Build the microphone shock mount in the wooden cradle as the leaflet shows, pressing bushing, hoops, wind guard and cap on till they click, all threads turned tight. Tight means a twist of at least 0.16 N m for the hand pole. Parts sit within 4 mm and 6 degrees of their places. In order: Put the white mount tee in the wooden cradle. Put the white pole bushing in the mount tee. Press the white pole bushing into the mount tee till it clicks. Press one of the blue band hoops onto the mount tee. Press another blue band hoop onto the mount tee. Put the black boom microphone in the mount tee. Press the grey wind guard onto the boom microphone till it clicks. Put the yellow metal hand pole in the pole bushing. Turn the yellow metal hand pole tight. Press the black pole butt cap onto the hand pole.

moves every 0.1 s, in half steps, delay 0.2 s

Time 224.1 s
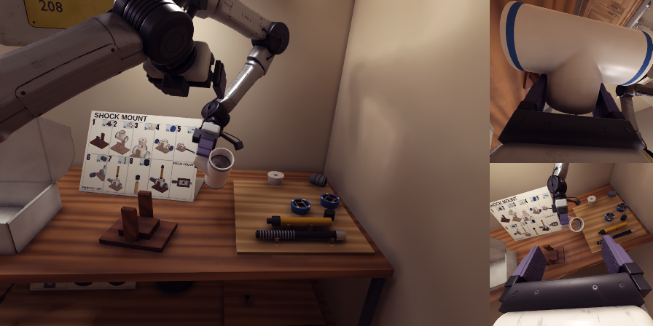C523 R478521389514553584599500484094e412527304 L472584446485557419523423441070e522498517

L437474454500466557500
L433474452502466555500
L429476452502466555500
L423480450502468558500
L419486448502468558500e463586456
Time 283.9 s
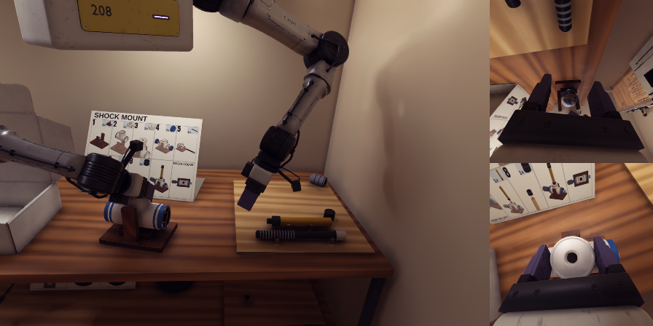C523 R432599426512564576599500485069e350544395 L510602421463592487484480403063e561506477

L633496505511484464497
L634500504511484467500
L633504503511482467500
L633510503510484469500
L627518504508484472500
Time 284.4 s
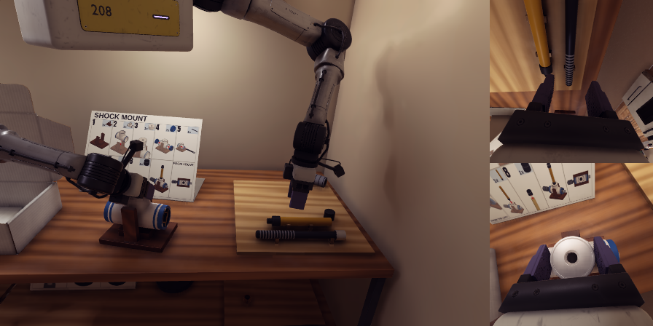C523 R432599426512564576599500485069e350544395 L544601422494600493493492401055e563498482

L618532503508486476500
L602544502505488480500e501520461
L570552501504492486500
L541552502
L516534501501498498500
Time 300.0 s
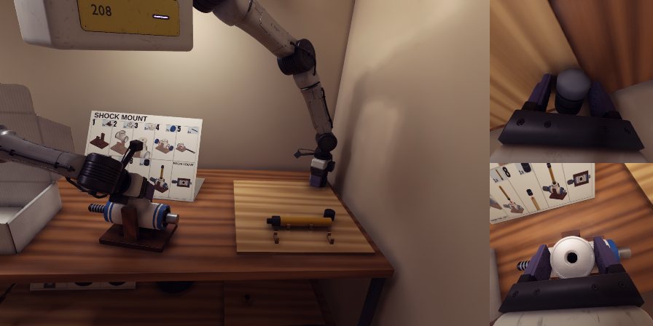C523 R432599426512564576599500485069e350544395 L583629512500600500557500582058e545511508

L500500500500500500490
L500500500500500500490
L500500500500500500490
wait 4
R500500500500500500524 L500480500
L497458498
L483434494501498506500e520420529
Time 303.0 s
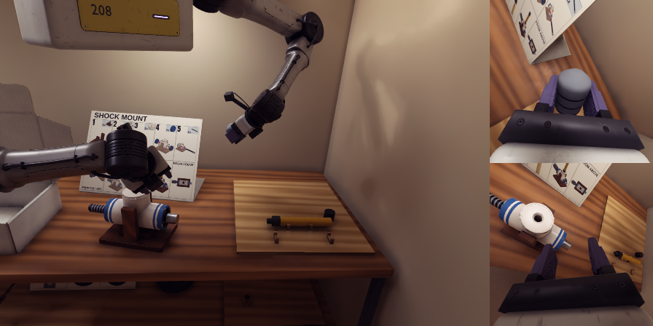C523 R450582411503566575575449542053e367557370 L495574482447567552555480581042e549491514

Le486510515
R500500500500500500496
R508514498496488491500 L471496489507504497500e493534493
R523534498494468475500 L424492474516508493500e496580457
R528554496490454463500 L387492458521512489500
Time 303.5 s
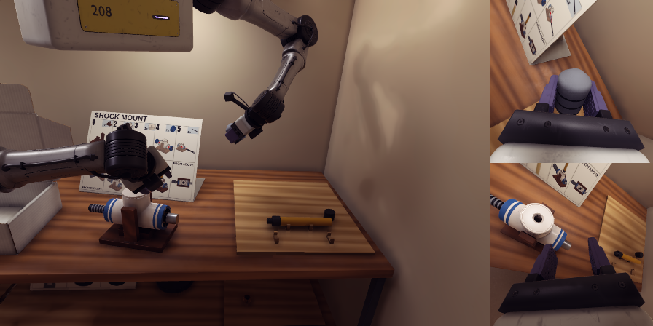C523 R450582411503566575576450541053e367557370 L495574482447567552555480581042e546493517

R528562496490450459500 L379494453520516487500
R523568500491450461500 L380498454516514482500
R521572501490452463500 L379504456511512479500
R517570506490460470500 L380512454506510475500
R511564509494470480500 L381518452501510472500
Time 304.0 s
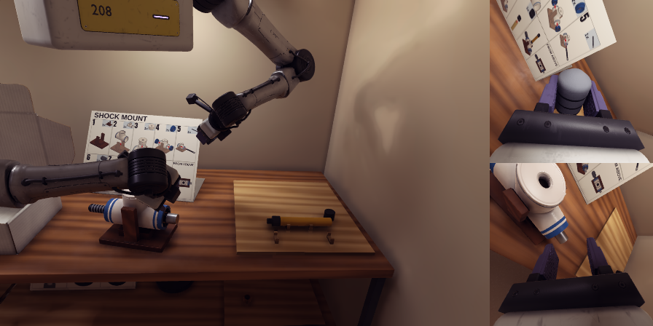C523 R456595410496571570539436567049e378559361 L470572473460563567560463571042e543522499

R505544510497482489500 L382524450496508469500
R501520506 L384528451491504469500e380590402
R499502502498500499500 L384534451487500471500
L386540448483498471500
R500500500 L388546449480494471500
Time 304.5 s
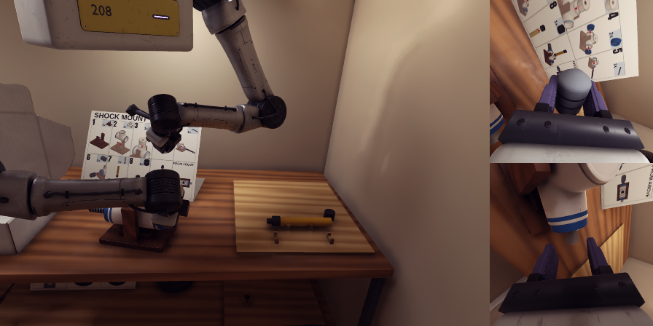C523 R458608412492575566511435575049e385561358 L440577460482570569554448566042e517552472

L389552447475490472500
L392560450473488476500e392516447
L395564449473486479500e399506451
L400570449474484481500e403500459
L401576450473482483500e403496466
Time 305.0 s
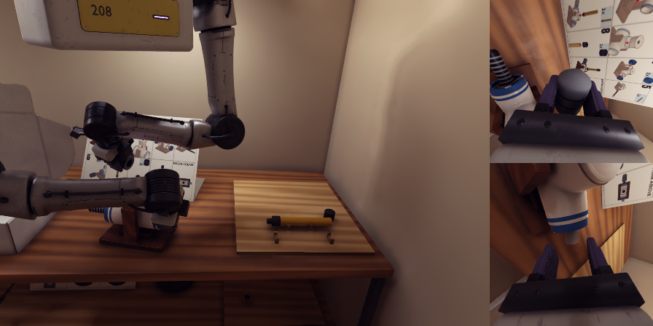C523 R458609412492575565512436576049e385561358 L412590447499583555536449578042e486562456

L414584453476482485500e412492471
L425586453479484489500e419488483
L449580461484488495500e431488504
L472562473491494499500e452492517
L493536489e479498515
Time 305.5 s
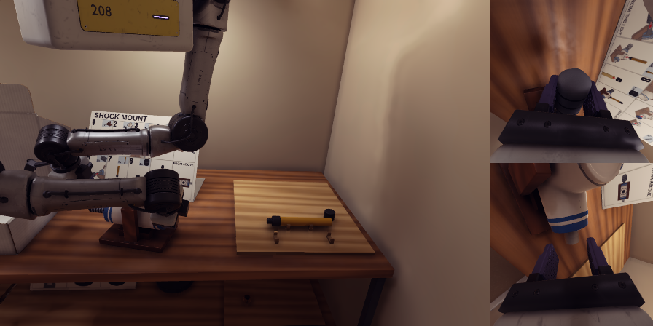C523 R458608412492575565512436576049e385561358 L388609434506593537517462591042e462561447

hold
hold
hold
R500502500
R501512510
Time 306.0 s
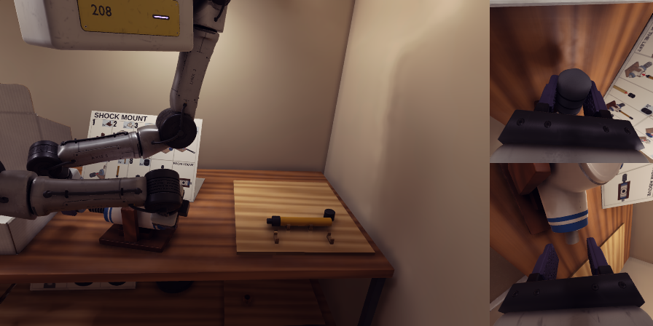C523 R458608412492575565512436576049e385561358 L385618431505594534514466593042e455560449

R501522522
R499532532
R496534533
R496530528
R499524521
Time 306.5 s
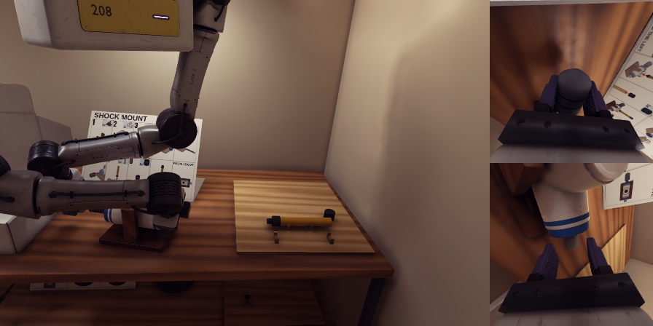C523 R458613416492575565512436576049e386561361 L385618431505594534514466593042e455560449

R501514510
hold
hold
R500500500501498498460
R500500500501498498460
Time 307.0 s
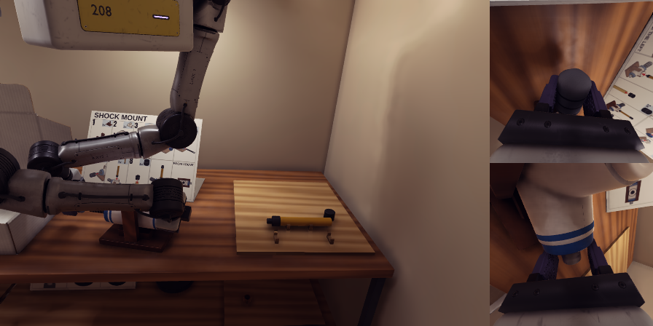C523 R458618420492575565512436576049e387562364 L385618431505594534514466593042e455560449

R500500500500500500460
hold
hold
R500500500500500500460
R500500500500500500466
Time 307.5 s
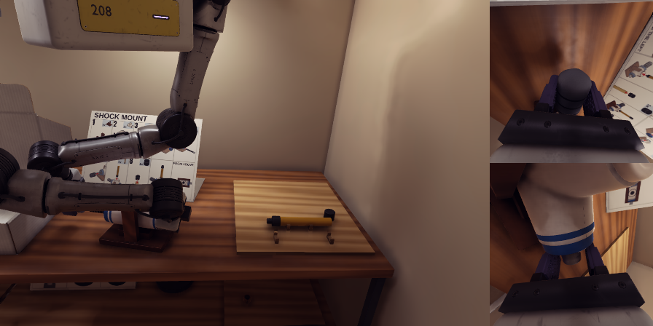C523 R458618420492575565511436576038e387562364 L385618431505594534514466593042e455560449

hold
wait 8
L507504500
L514506497500498500500
R502500501 L517508496
L514506497
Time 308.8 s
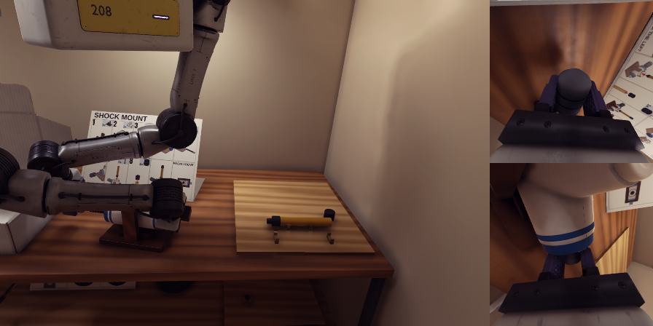C523 R458618420492575565511436576027e387562364 L385618431505594534514466593042e455560449

L514504497
L517500496
L515500498
L512500500
hold
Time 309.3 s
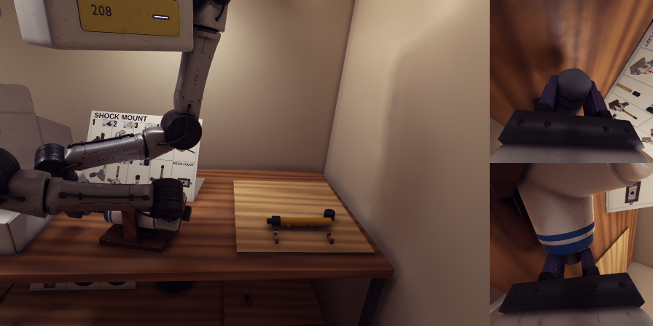C523 R458618420492575565511436576027e387562364 L389619430505594534513466593042e459560449

L503500499
hold
L500500500
L500500500
L508500498
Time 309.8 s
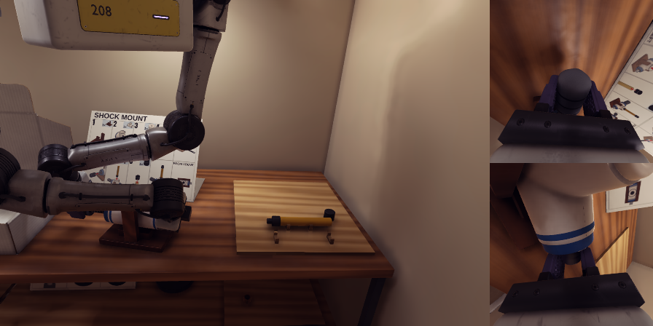C523 R458618420492575565511436576027e387562364 L391619430505594534513466593042e460561450

L518500497
L526500495
L528500496
L525500497
L524500496
R494500501 L521500497e521502497
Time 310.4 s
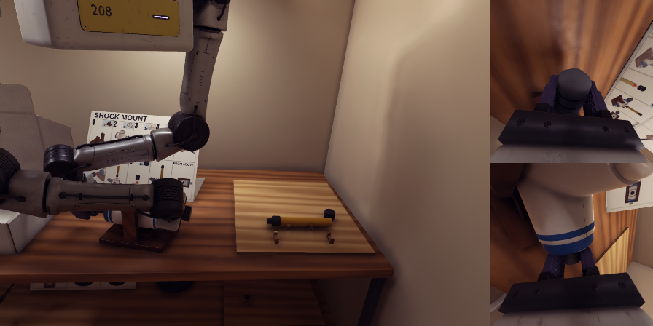C523 R458618420492575565511436576027e387562364 L395619429505594534513466593042e464561450

R489500503 L518500497e519500496
R487498502 L517500496e517500496
R483500504 L521502497499500497500
L521502497
hold
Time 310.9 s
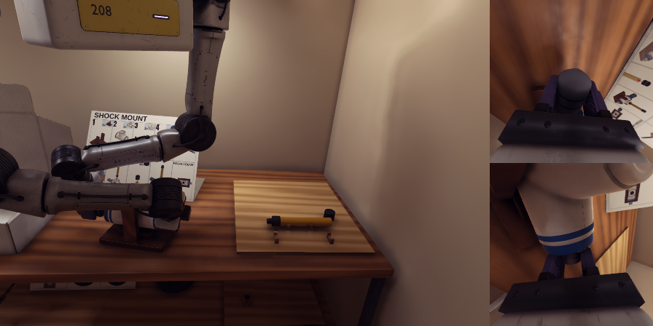C523 R458617420493575565511436576027e387561364 L399619429504594534514466593042e468562450

R487504506 L511504497
R492504505 L504504498
R501504503 L496504500
R506502501 L490502501
R508500498 L489500503
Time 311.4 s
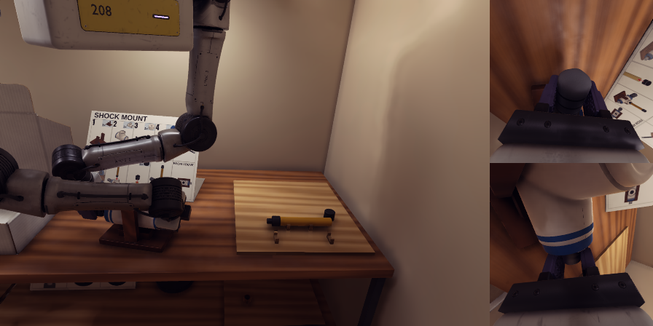C523 R458617420493575565511435576027e387561364 L399619429505594534513466593042e469562450

R508498498
L489498503
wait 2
R506498499 L494498501
R503498499 L499498502502500501518
L500500500
R501500498500500500500
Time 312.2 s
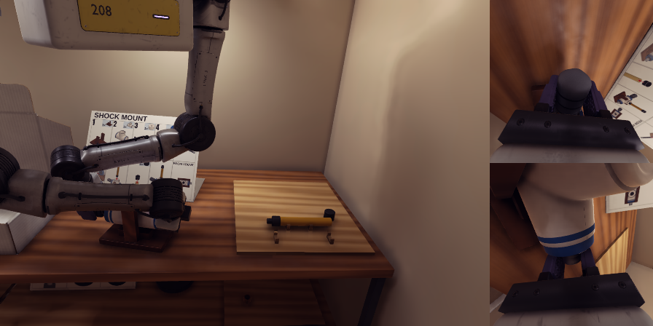C523 R458618421492575565511435576027e387561364 L399619429506594534513466593042e468562450

R500500500
hold
hold
hold
hold
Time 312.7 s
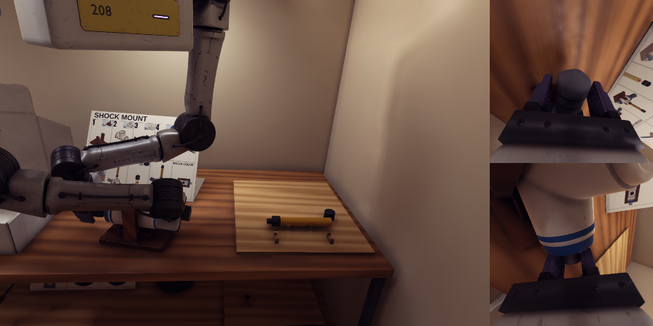C523 R458618421492575565510435576027e387561364 L399619429506594534513465593060e468562450

R500500500500500500523 L493480496
L486462489
L481456486
L487460490e493498489
L501450506498500499500e508502498
R500498500 L519438526498502499500e524504515
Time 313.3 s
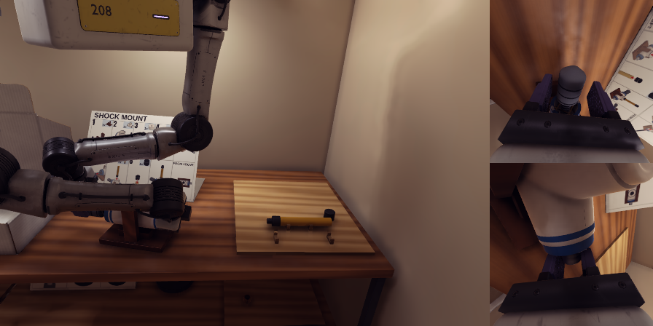C523 R458618421492575565510435576032e387561364 L396612427505594534513465593060e466561450

R500494496 L543442555497504498500e548508540
R502486489 L565454578497504498500e568506557
R503474476 L579474592e583504568
R505464470 L582488596499502497500e588496571
R503462464 L582502596500502500500e591488573
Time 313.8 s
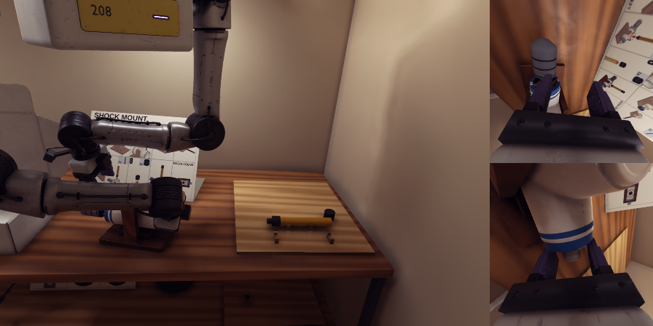C523 R458616419492575565510435576050e387561364 L406599438507595531514468594060e474563455

R503466469 L580510595e591480573
R502480482 L578520591503498502500e582474588
L570526584505498503500e568468594
L554526572e554468576
L541524551503498499500e540476546
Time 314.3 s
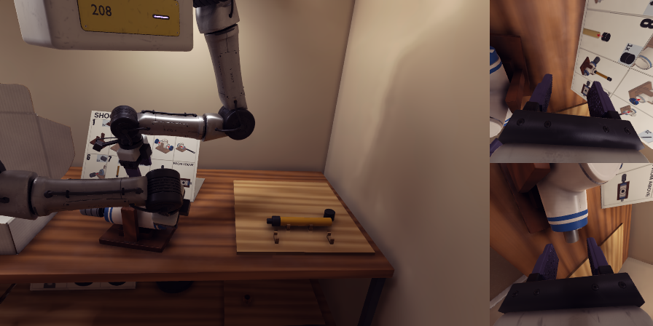C523 R459608412492575565510435576050e385561358 L426601461506595532514468593060e497559475

L522516525
L508506510500500500500
hold
hold
R502500501 B500501501
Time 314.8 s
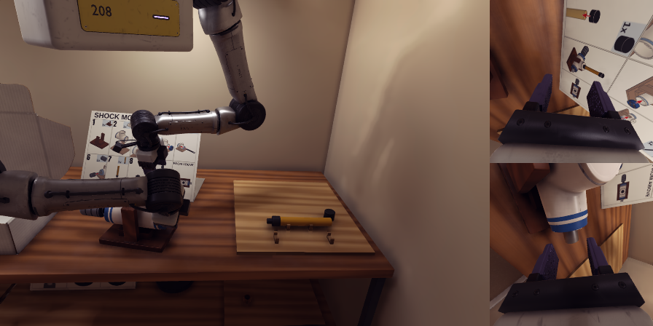C523 R459608412492575566510435575050e385561358 L433605471505594533514466593060e506554486

B503504508
B510509520
B517516536
B524523550
B530528562
B536530570
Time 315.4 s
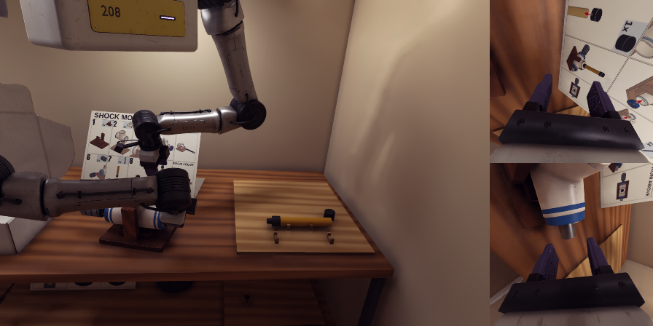C523 R464608414489575565507435576050e393561357 L435605471503594533509466594060e507554490

B541531575
B544529577
B544526576
B542523572
R497500500 B539518565
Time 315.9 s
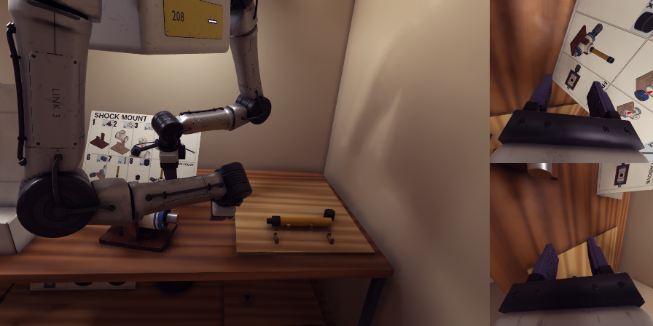C523 R489608424474575560488435575050e435561350 L447605471495594533486466593060e512554508

B533513555
B525509541
B516505527
B508502513
B506502510
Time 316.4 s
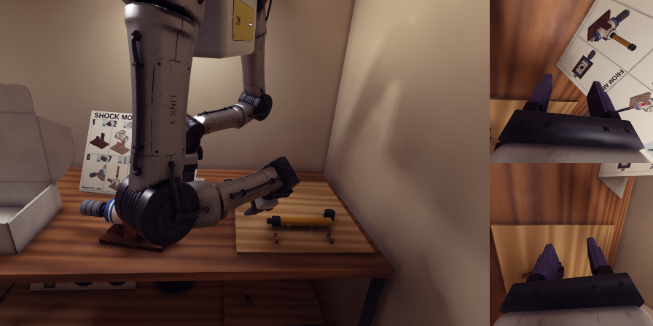C523 R509608431461575553472435571050e471561348 L458605469488594532467466588060e513554519

B513503519
B523505535
B534508551
B542509563
B549508571
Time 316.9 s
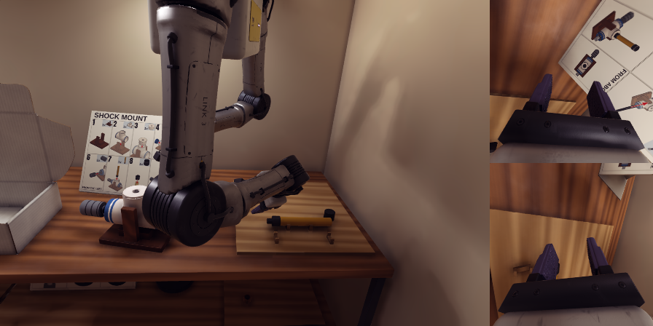C523 R514608434457575550467435569050e484561348 L461605468486594530460466585060e513554521

B552505576
B553503577
B552500576
B548498570
B541496561
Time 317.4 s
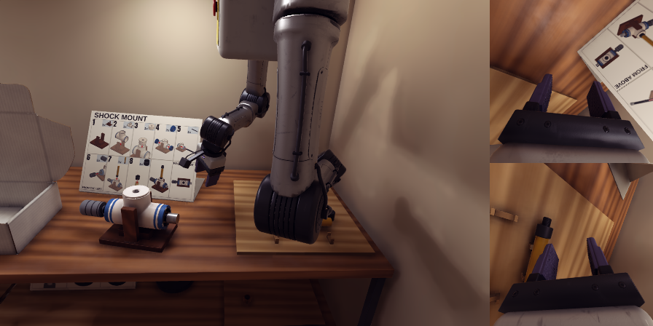C523 R537608442446575538451435559050e527561352 L476605462479594526441466573060e513554527

B533495550
B523495537
B513497521
hold
hold
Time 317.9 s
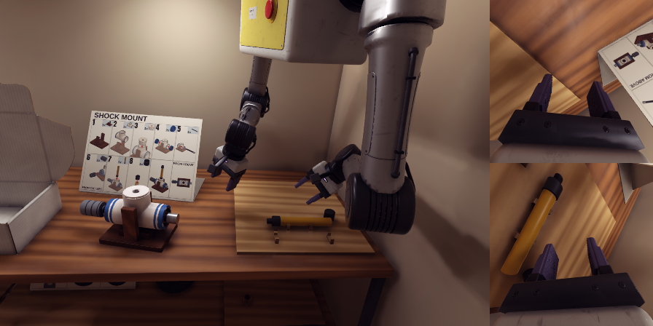C523 R553608449440575527440435547050e562561358 L490605456474594521427466559060e513554527

hold
hold
hold
hold
R501496484486510503500
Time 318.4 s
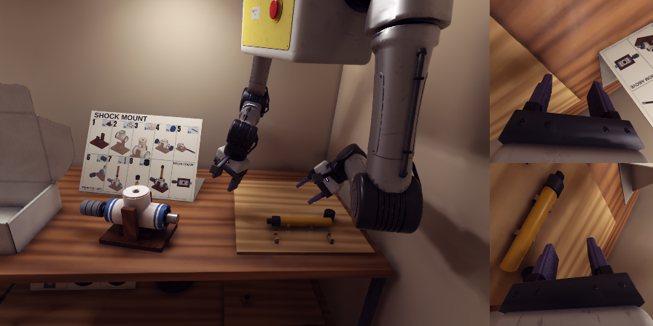C523 R553608449439575526440435547050e564561359 L490605456474594521426466559060e513554527

R499492468470522505500
R497496462456534506500
R497502468446540508500
R497506476442544508500
R497510478442544506500
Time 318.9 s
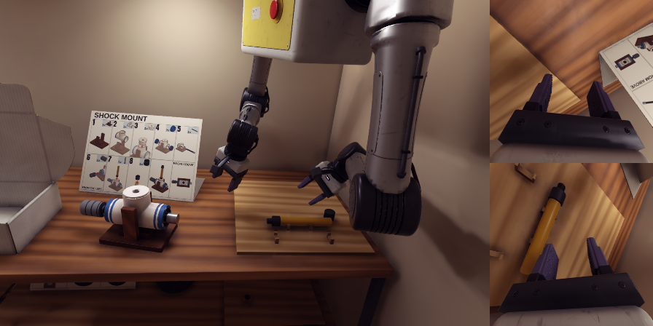C523 R554607444440578520449444565050e561560357 L490605456474594521426466559060e513554527

R497514478444544502500
R497516480448542500500
R495518486456534498500
R494518490466526499500
R496512496480514499500
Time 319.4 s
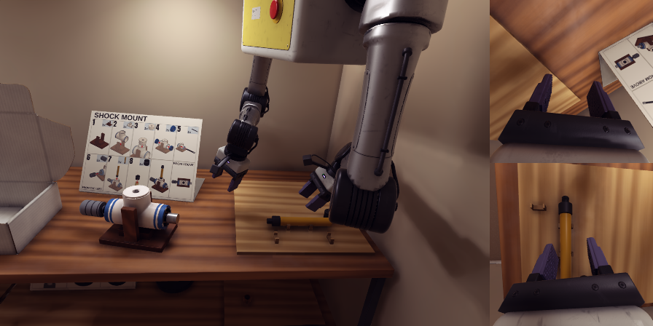C523 R553610438442581503483484597050e554561361 L490605456474594521426466559060e513554527

hold
hold
hold
hold
hold
hold
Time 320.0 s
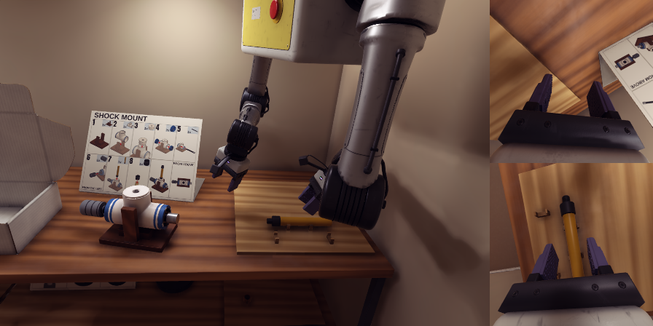C523 R552613437443582497495500600050e551561363 L490605456474594521426466559060e513554527

R500500498
hold
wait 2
R492518500
R482536499
R474550499
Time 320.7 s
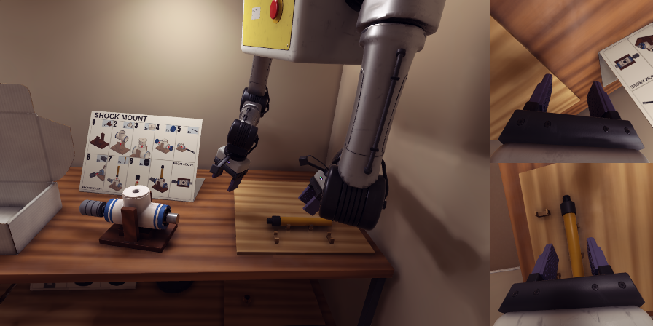C523 R552613437443582497495500600050e551561363 L490605456474594521426466559060e513554527

R474552499
R476546499
R482534499
R490520500
hold
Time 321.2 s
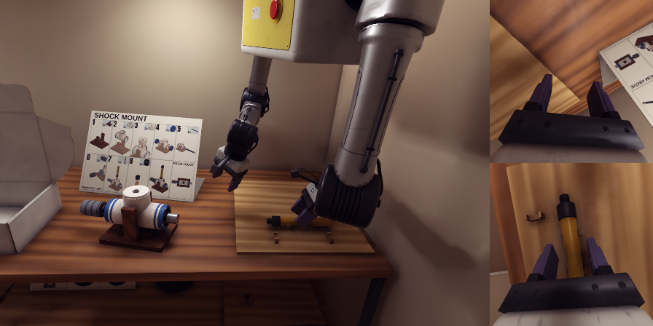C523 R547624437442582497495500600050e549561364 L490605456474594521426466559060e513554527

hold
R500498502502498500460
R500500500500498500460
R500500500500500500460
hold
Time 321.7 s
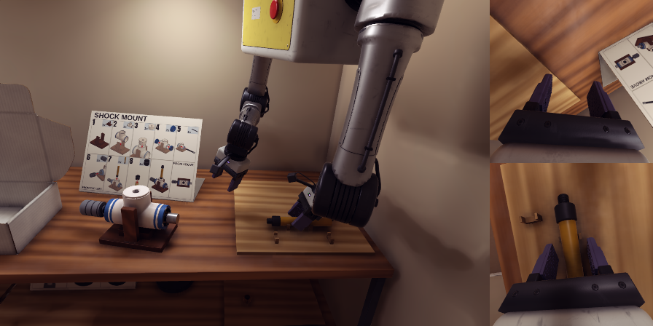C523 R545626437442582497494500600050e549561365 L490605456474594521426466559060e513554527

R500500500500500500460
R500500500500500500467
hold
hold
hold
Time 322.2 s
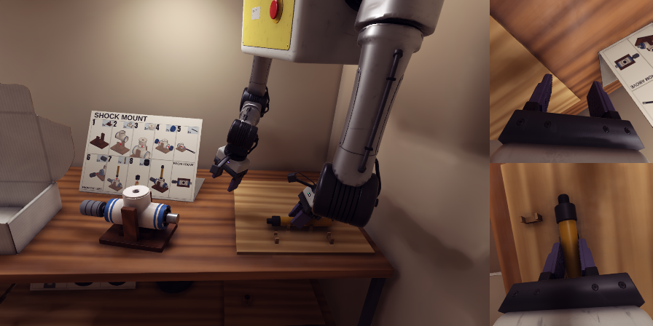C523 R545626437442582497494500600025e549561365 L490605456474594521426466559060e513554527

hold
R500478500
R498454496
R493438482502498498500
R485438459504492498500
R471446425512482496500
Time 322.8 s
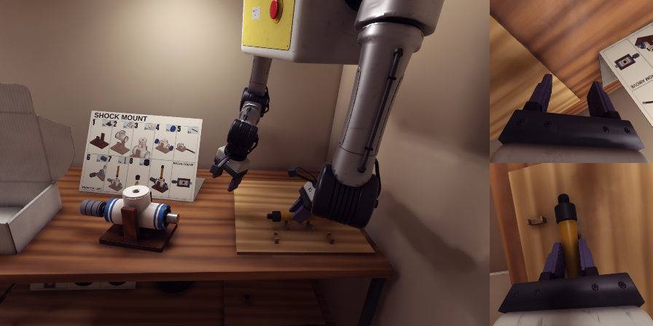C523 R545620436443582497494500600025e548561363 L490605456474594521426466559060e513554527

R456458398520472493500
R442466384524464491500
R436468388528458491500
R432468395532452491500
R426466399536450491500
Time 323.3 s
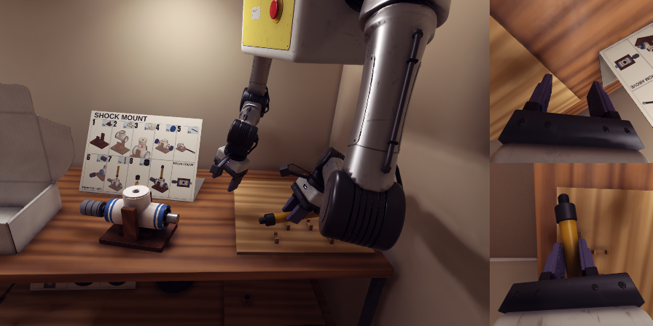C523 R535608414449586498472486595025e544553340 L490605456474594521426466559060e513554527

R417464409538448491500
R411462419540448491500
R408462435540446491500
R404460444542446492500
R401458462542448492500
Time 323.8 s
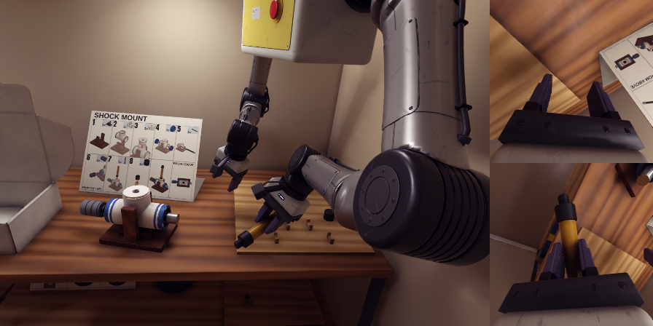C523 R515599391455589506433462564025e546536313 L490605456474594521426466559060e513554527

R399456474544448494500e493468474
R398454490544450494500e488482488
R398454500546450494500
R395452516546452494500
R395454528548452496500
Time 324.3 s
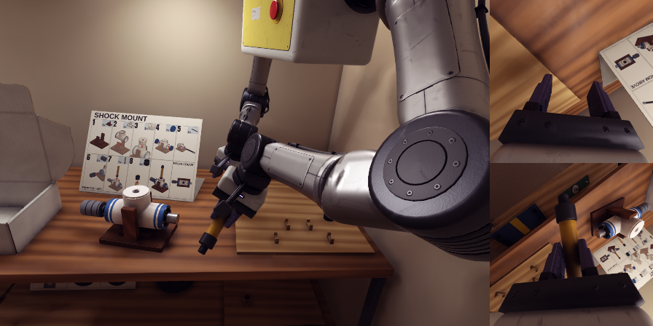C523 R490588383455587520412453510025e545525304 L490605456474594521426466559060e513554527

R396454542548452496500
R398456550550454496500
R398456564552456496500
R399458572552458496500
R401462584550462496500
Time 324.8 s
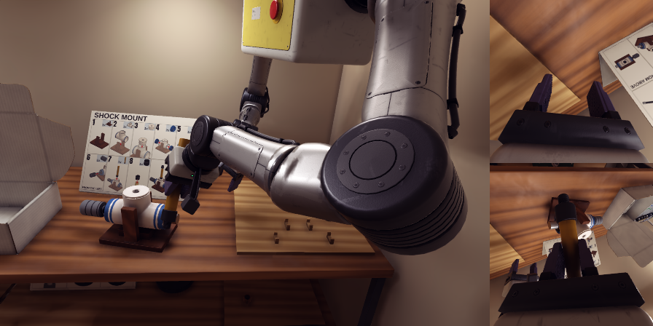C523 R463577393448577535418465455025e535529309 L490605456474594521426466559060e513554527

R405468589546464498500e460558595
R413478593542470500500e464558605
R423492591536476499500e468550605
R443510574522484501500
R464524551510492500500
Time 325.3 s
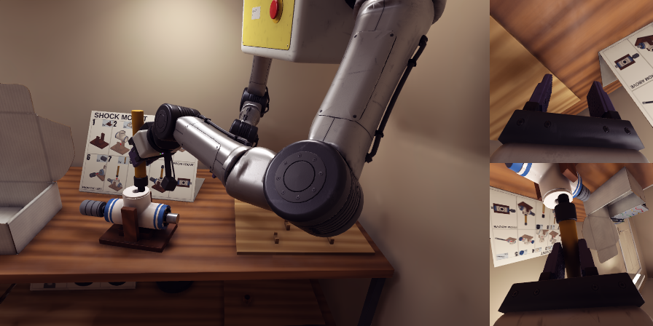C523 R439569414437562547437494423025e524541330 L490605456474594521426466559060e513554527

R485524525
R496512508500500502500
hold
R502500500500500500500
hold
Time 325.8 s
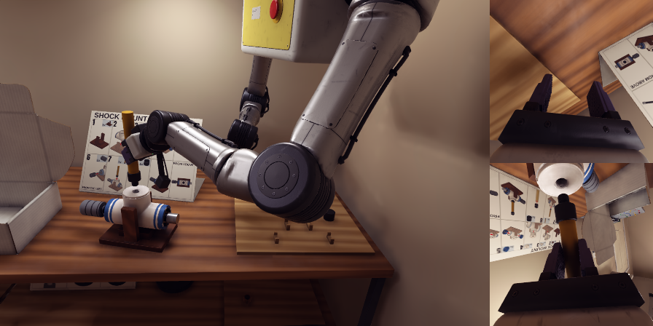C523 R432572423434558548441500419025e520547343 L490605456474594521426466559060e513554527

R500506500
R500512498
R502516498
R502514500
R500514500
R500514500
